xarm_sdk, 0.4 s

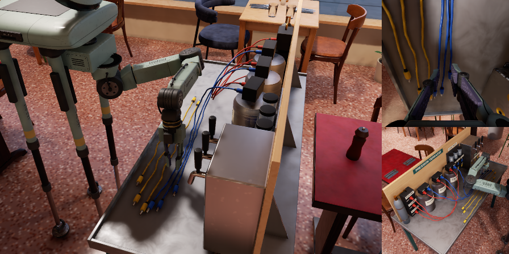R 604 -256 83, 8 -21 -98, 100 4 7, 25. Base. Camera 928 -1063 922, -24 75 -62, 95 30 0
arm.set_servo_cartesian([604.4, -256.3, 83.0, 175.6, 12.0, 91.3])
arm.set_gripper_position(179)
base.move(0.0, 0.0, 0.0)

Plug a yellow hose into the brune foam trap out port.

arm.set_servo_cartesian([604.5, -256.4, 82.8, 175.6, 12.0, 91.3])
base.move(-23.0, -72.4, 0.1)
